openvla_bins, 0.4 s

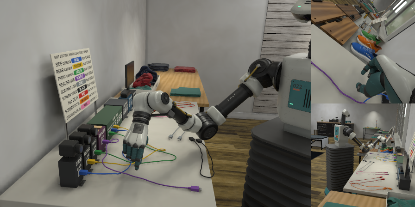R -60 208 838, -11 97 21, -13 20 -97, 14, tips 15 26 124, 15 67 125, 6 44 74, -10 40 66, -21 39 60. Base. Camera 1325, 2 -96 -28

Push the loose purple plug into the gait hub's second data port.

128 127 131 127 128 128 39 128 128 128 128 128 128 128 128 128 128 128 128 128 128 128 92 93 128
